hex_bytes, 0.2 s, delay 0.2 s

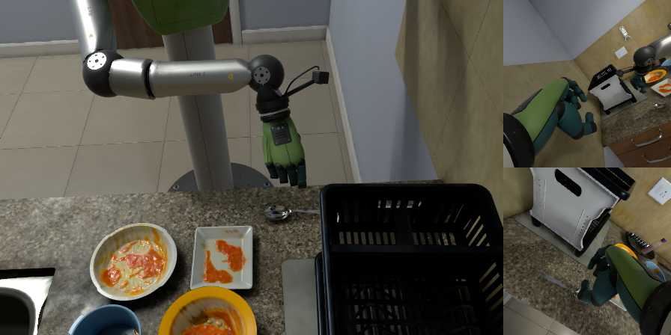R 56 749 601, 18 98 0, 12 -3 -99, 13, tips 17 27 107, 17 67 107, 6 43 75, -10 40 66, -21 39 60. L 211 535 912, -2 78 -63, -3 63 78, 13, tips 18 -27 107, 17 -67 108, 6 -43 74, -10 -40 66, -21 -39 60. Camera 1753, -4 76 64, 100 6 0

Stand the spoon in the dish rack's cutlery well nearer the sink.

89C8049F67E483B850DCD800800800800800800800800800800800800800800800800800800800800800DCB800800800800800800800800800800800800800800800
